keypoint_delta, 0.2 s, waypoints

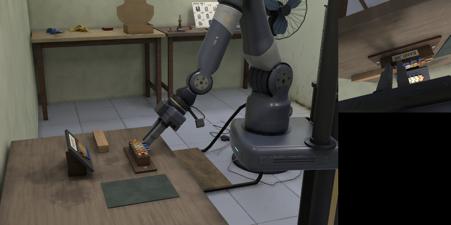R -62 442 1072, -67 72 -20, 30 0 -96, 12. Camera 490, 0 32 95, 100 0 0

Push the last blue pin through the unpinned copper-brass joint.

R502485500489501539513501462
